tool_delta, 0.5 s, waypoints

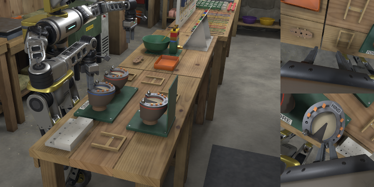R -219 648 1374, 0 100 0, 49 0 -87, 13. L -49 590 1931, 0 100 0, -34 0 -94, 60. Base. Camera 1653, 1 44 90, 100 -2 0

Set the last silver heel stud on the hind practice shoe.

R500500501500500632487 L500500500 B500500500
